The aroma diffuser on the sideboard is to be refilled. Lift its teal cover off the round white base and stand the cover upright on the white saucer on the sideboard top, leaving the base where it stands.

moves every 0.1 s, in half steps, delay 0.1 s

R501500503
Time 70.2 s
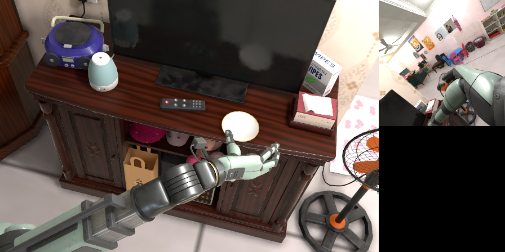C553 R549706395531532589595501467096t515488623i521606624m504606625r487607622e487708353

Rt500499499i500502499
Rt500492497i500509496m500505498r500503499
Rt498485492i500516491m500513492r500510495
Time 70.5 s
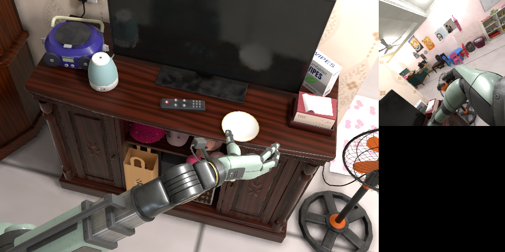C553 R549706395531532589595501467096t515488623i521606624m504606625r487607622e487708353

Rt499480487i500522485m500518487r500513492
Rt500484487i500515488m500518486r500520485
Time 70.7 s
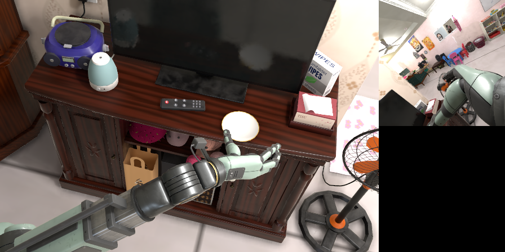C553 R549706395531532590595501467096t515481620i521612622m504612623r487610620e487708353

Rt499490491i500510490r500514488
Rt501496495i500505494m500506495r500509492
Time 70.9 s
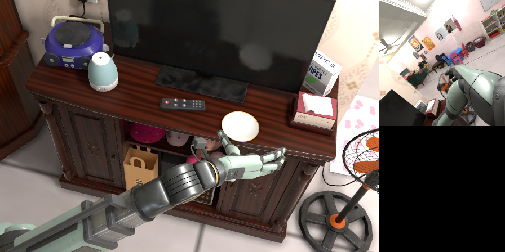C553 R549706395531532589595501467096t514470614i521623615m504621616r487618616e487708353

Rr500504497
Rt501500499i500499500m500500501r500501500
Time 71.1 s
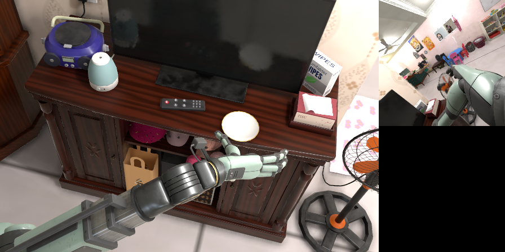C553 R549706395531532589595501467096t514465608i521628609m504629609r487628607e487708353

R493504514t500504504i500495505m500496504r500496504
R481512536497498501500t500507507i500491507m500495504r500494505
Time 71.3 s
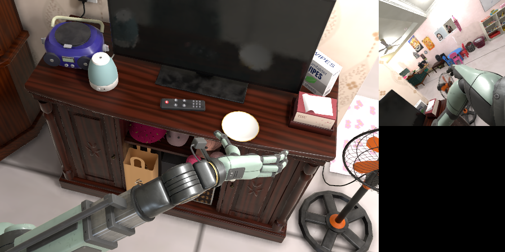C553 R549706395531532589595501467096t515464606i521629607m504630608r487630605e487708353

R467522565t500509508i500496504m500494505r500494505
R457532589496496501500t500503503i500495504m500495504r500494504
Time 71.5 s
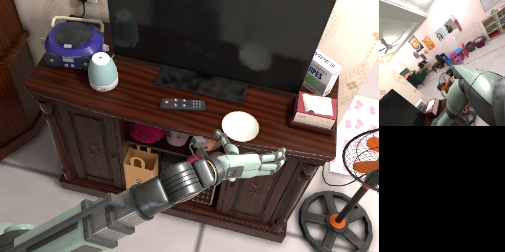C553 R548707397530533589595501468096t515467610i521625612m504627612r487627609e486708355

R448538602496496501500t500501501m500495504
R442540611496496501500t500501500r500497502
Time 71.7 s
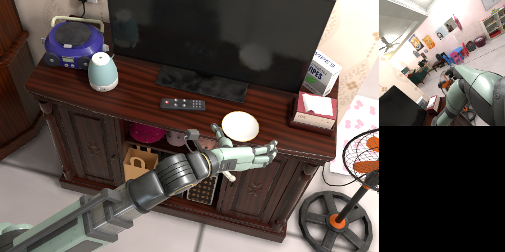C553 R544710404530534589595501468096t515472614i521622613m504623614r487623611e483710360

R440542612495496502500t500502501
R437544614493494502500t500500499i500498501
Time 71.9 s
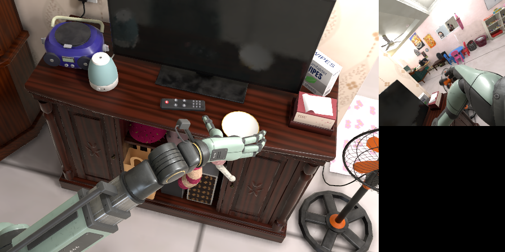C553 R539713413529535589595500469096t515472614i521620615m504621616r487621612e479713367

R434544611493494502500t500505503i500495502m500497501
R431546607495494502500t500501501i500501500m501500500
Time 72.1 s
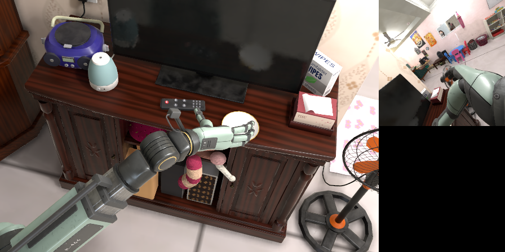C553 R535716420528536589595500470096t515473614i521620616m504620617r487621613e475715374

R427546606495494502500t500503502i500499501m500499501
R424546603496494501500t500499499i500503499m500502500
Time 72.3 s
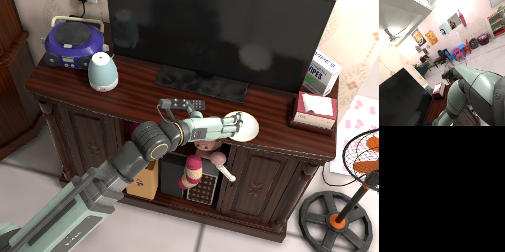C553 R527721432526539589596500472096t515475616i521617617m504619617r487620613e470718381

R421548600494494500500i500501499
R418548596496494501500m500501499
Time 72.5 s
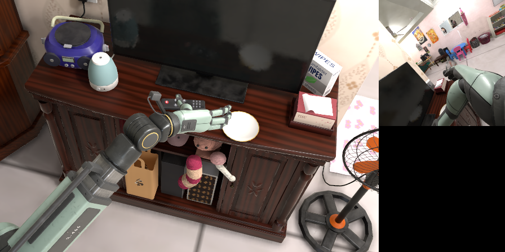C553 R521725441525540588596500473096t515476616i521618617m504619618r487620613e465721387

R415550593495494502500
R412550590495494502500
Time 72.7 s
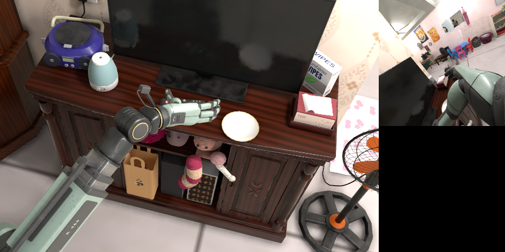C553 R513730449523541588597499475096t515475615i521619616m504620617r487620613e460724393

R409550585493496502500
R408552582493496502500
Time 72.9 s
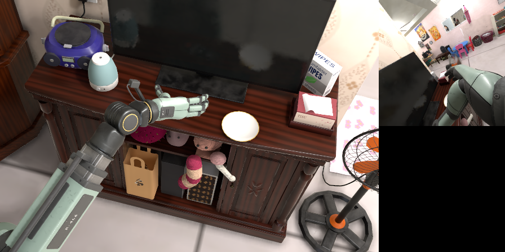C553 R508733455522542588597500476096t515474615i521620615m504620617r487620613e455726399

R405552579495494502500
R402554576495494502500
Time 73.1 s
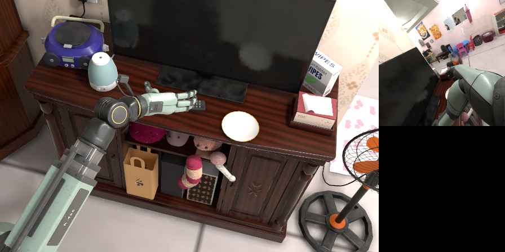C553 R497739464521544587597499477096t515474615i521620615m504620617r487620613e448729405

R399552571495494502500
R396552568495494502500
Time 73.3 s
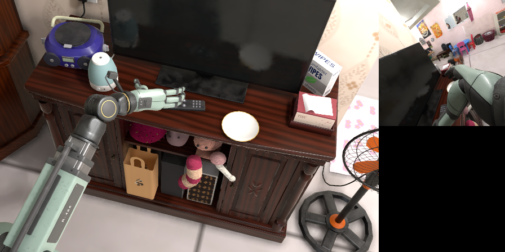C553 R491742469520545587597500478096t515474615i521620615m504620617r487620613e442732410

R395554565493494502500
R395554565493494502500
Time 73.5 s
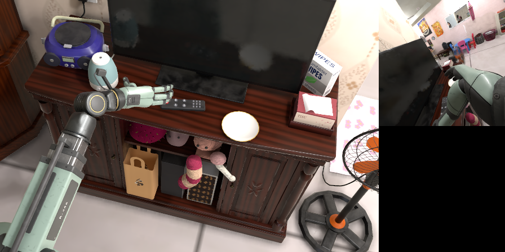C553 R480748476518547586598500479096t515474615i521620615m504620617r487620613e436735414

R395554563493494502500
R395554563495494502500
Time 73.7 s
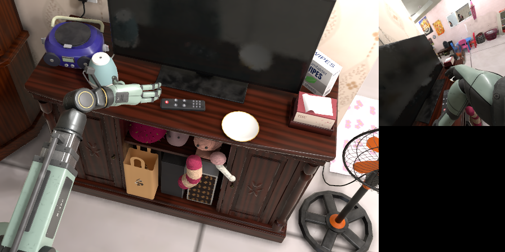C553 R472752481517548586598499480096t515474615i521620615m504620617r487620613e429738419

R397556566495494502500
R400556569495494502500
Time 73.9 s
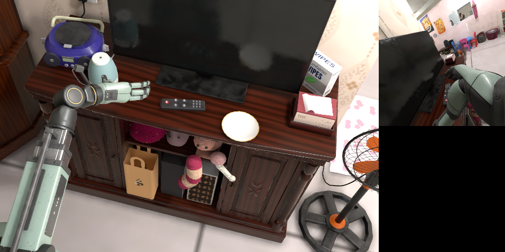C553 R463756486516550585598499482096t515474615i521620615m504620617r487620613e422741423

R403560572495494502500
R407560573493494502500
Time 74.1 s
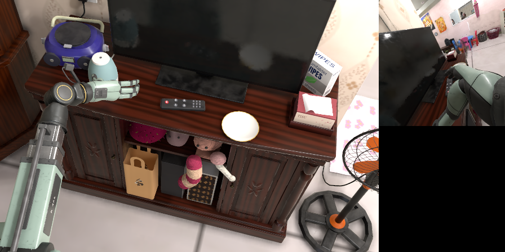C553 R452763493514551585599500484096t515474615i521620615m504620617r487620613e416744428

R417560575
R430558573495496502500
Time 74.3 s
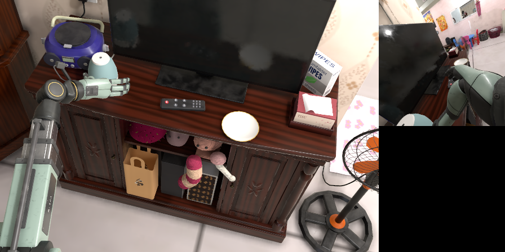C553 R443768499513553584599500485096t515474615i521620615m504620617r487620613e410748434

R450552565495496502500
R470540555
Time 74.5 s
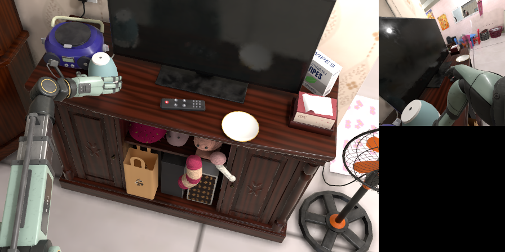C553 R436773506512554583599500486096t515474615i521620615m504620617r487620613e404752441

R486526540497496501500
R497514522
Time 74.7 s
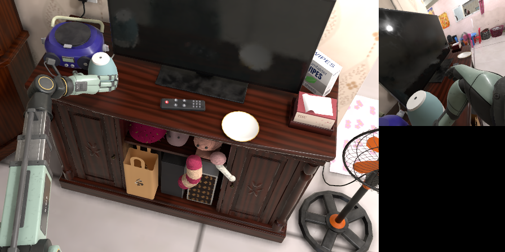C553 R433778511511555583599500487096t515474615i521620615m504620617r487620613e402754446

hold
hold
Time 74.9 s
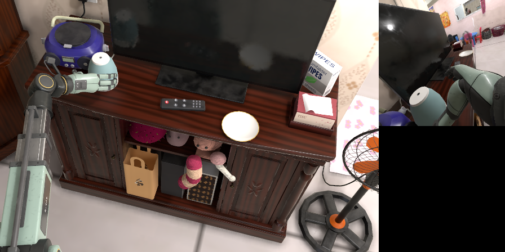C553 R432779513510555583599500488096t515474615i521620615m504620617r487620613e401755448

hold
hold
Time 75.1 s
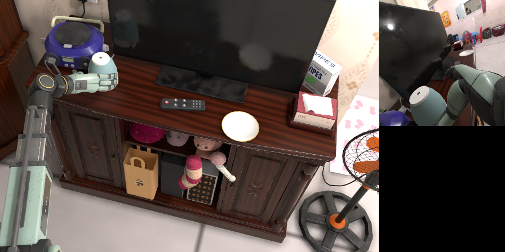C553 R432779514510556583599500488096t515474615i521620615m504620617r487620613e402756448

hold
hold
R504496499
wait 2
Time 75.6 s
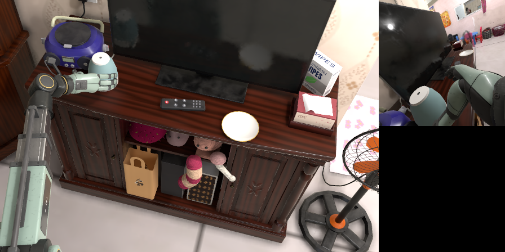C553 R432779513510556583599500488096t515474615i521620615m504620617r487620613e402755448

hold
R501502503
R506512515
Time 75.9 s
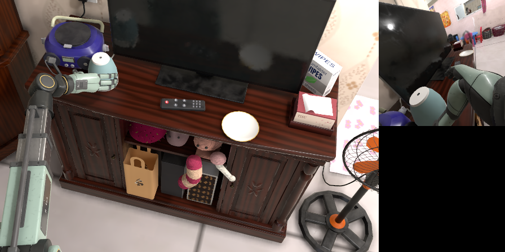C553 R432779513510556583599500488096t515474615i521620615m504620617r487620613e402755448

R510522531
R516536550
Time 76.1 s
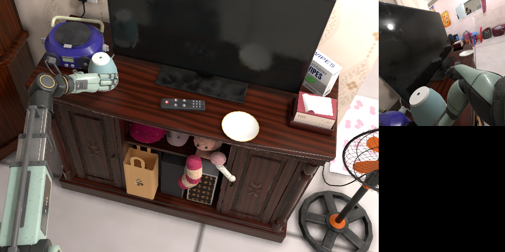C553 R432780514510556583599500488096t515474615i521620615m504620617r487620613e402756449

R519544562
R519548568
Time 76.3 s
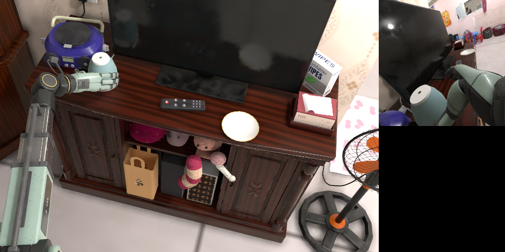C553 R433782517510556583599500488096t515474615i521620615m504620617r487620613e403758452

R517548567t500501501i500499501m500498501r500499501
R513542560t500504503i500495503m500495503r500495503
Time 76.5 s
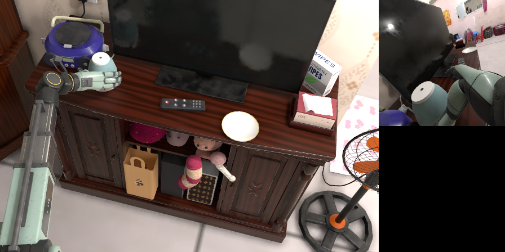C553 R435787524510556583599500488096t515474615i521620615m504620617r487620613e404762458

R510534550m500495504r500495503
R507524536t500504502i500495503m500496503r500495503
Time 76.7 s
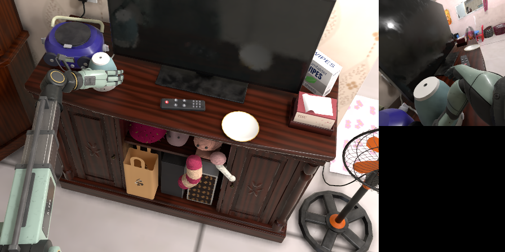C553 R436790528510556582599500488096t515475615i521619616m504619617r488620614e405765464

R506516525i500497503m500495503r500496503
R504510514t500499499i500497502m500495503r500496503
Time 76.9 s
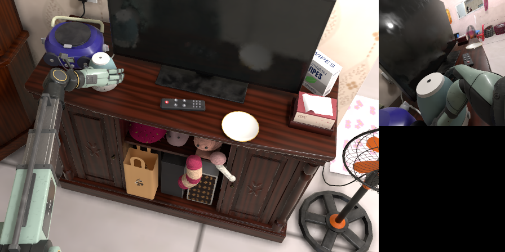C553 R436793533510556583599500488096t515477617i521615618m504615620r488615616e405767468

Rt500497498i500495503m500495503r500496503
R503502503i500493504m500495503r500495503
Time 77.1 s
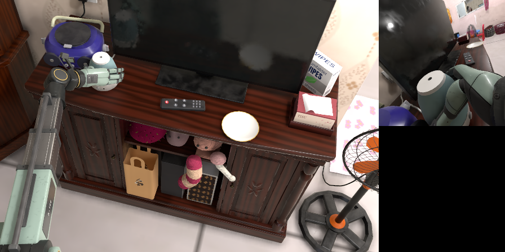C553 R436794534510556583599500488096t516477617i521613620m504612622r488613618e405768469

Ri500495503m500495502r500495503
Ri500494503m500495502r500494502
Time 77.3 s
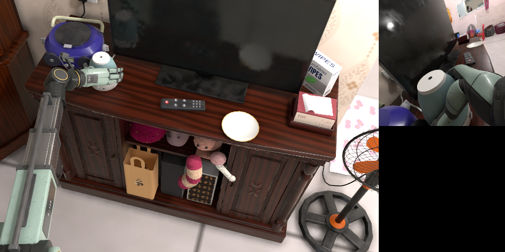C553 R436794535509556583599500488096t517475615i521610622m504609624r488610620e405768469

Ri500494502m500495500r500494501
Ri500499500m500495500r500495500
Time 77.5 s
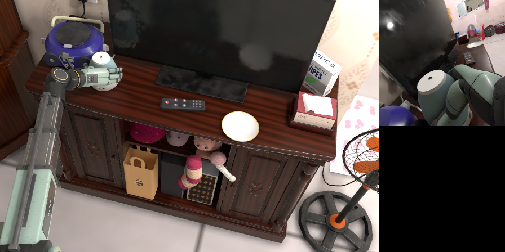C553 R436794535509556582599500488096t517474615i521607624m504606625r488607622e405768469

Rm500495500r500496500
Rm500494500r500496500
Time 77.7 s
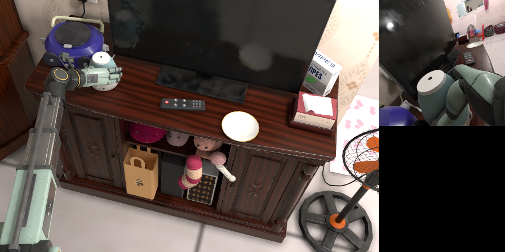C553 R436794535510556582599500488096t517474615i521606624m504602625r488602622e405768469

Rm500495500r500496500
Rt498500500m500495500r500501500
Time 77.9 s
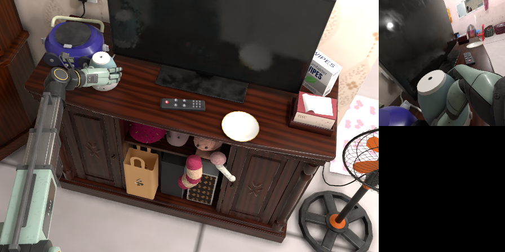C553 R436794535510556582599500488096t517473615i521606624m504599625r488601622e405768469

Rt498504502i500496501m500499500r499500500
Rt498508504i500495502m500499500
Rr500499500
Rt499509505i500497501
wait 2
Rt499505502i500496501m500497500r500498500
hold
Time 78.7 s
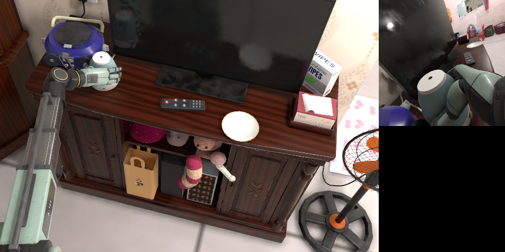C553 R436794535510556582599500488096t517472614i521604625m504599625r488602621e405768469

hold
Rt499508504i499499500
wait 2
R504502501500502500500
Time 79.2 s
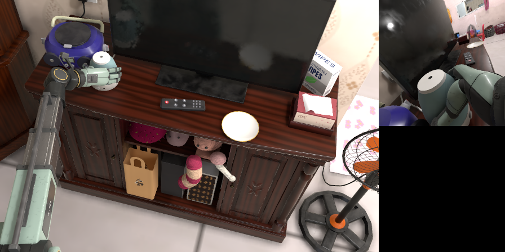C553 R436794535510556582599500488096t517472614i521604624m504599625r487602621e405768469

R504480501
R506376502
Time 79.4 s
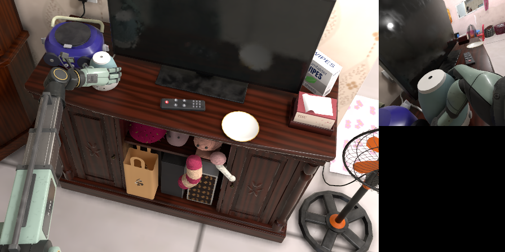C553 R436794535510556582599500488096t517472614i521604624m504599625r487602621e405768469

R504266501t500506503m500495501r500496501
R501250496t500503502i500497502m500497501
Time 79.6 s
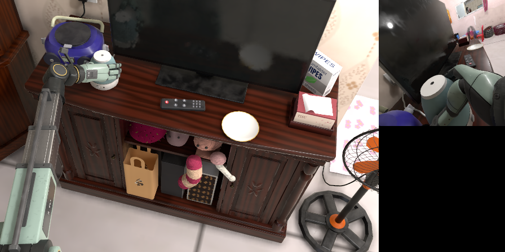C553 R437784535511556582599500487096t516477616i520603625m504597625r487600621e405764470

R501314496t499502501i500496502m500499500
R501404498t499493496i501501500r500501500
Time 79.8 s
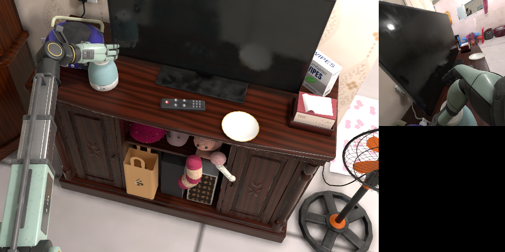C553 R437761535510556582599500487096t516479617i520602625m504595626r487599622e405743470

R502458501t499494497i501496500m500497500r500497500
Rm500495500r500496500
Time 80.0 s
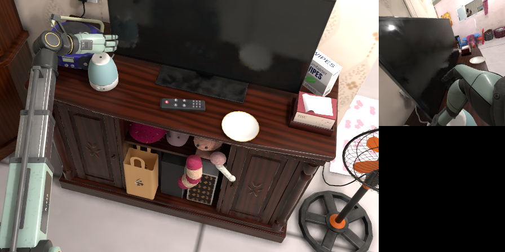C553 R437755535510556582599500487096t515478617i521600626m504595625r487599622e405734470

Rt500499500i500496500m500495500
Ri500496500m500495500r500496500
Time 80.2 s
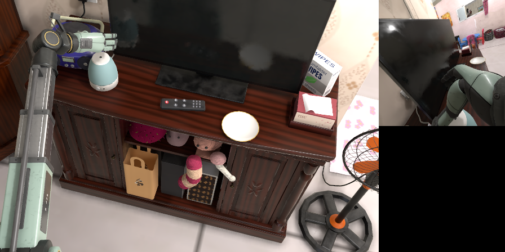C553 R437753535510556582599500487096t515474615i521597626m504591625r487596622e405733470

Ri500496500m500495500r500496500
Ri500496500m500495500r500496500
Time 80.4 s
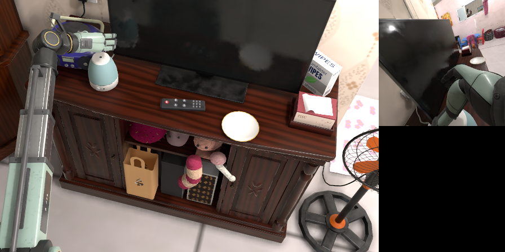C553 R437753535510556582599500487096t515474615i521595626m504589625r487594622e405733470

Rt500501500i500497500m500495500r500496500
Rt500501501i500496500m500495500r500496500
